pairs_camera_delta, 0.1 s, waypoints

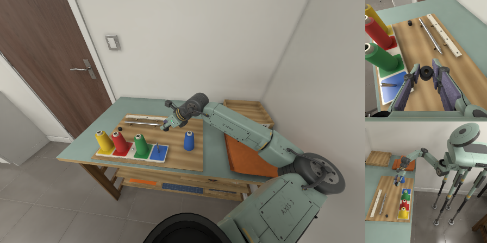R -89 19 625, -58 33 75, 52 -55 65, 28. Base. Camera 1312, 0 -77 -64

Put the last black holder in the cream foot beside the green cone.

position x=-15 y=+6 z=-40 rotation rx=-0.6 ry=-7.5 rz=-5.8 grip=-3 | base forward=+0 left=+0 turn_left=+0.0
